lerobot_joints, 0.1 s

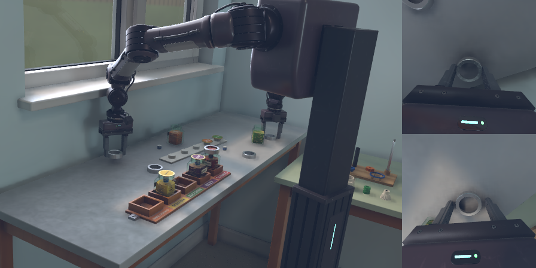R joints 77 55 -123 60 -47 13 -49, 473 -500 834, 0 0 -100, -48 -88 0, 70. L joints 74 31 -108 54 -61 4 106, 570 282 856, 0 0 -100, 17 98 0, 55. Torso joints 854. Base. Camera -722 1136 1421, 68 -67 -29, -68 -73 9
{"right_j1.pos": 77.1, "right_j2.pos": 55.5, "right_j3.pos": -123.4, "right_j4.pos": 60.1, "right_j5.pos": -47.1, "right_j6.pos": 13.4, "right_j7.pos": -49.3, "right_grip.pos": 63, "left_j1.pos": 74.5, "left_j2.pos": 31.0, "left_j3.pos": -107.7, "left_j4.pos": 54.0, "left_j5.pos": -61.1, "left_j6.pos": 3.6, "left_j7.pos": 106.1, "left_grip.pos": 50, "t1.pos": 853.6, "forward.pos": 0.0, "left.pos": 0.0, "turn_left.pos": 0.0}

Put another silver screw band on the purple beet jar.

{"right_j1.pos": 77.1, "right_j2.pos": 55.5, "right_j3.pos": -123.4, "right_j4.pos": 60.2, "right_j5.pos": -47.0, "right_j6.pos": 13.4, "right_j7.pos": -49.3, "right_grip.pos": 41, "left_j1.pos": 74.5, "left_j2.pos": 31.0, "left_j3.pos": -107.7, "left_j4.pos": 54.1, "left_j5.pos": -61.1, "left_j6.pos": 3.6, "left_j7.pos": 106.1, "left_grip.pos": 41, "t1.pos": 853.6, "forward.pos": -0.2, "left.pos": 0.1, "turn_left.pos": 0.0}
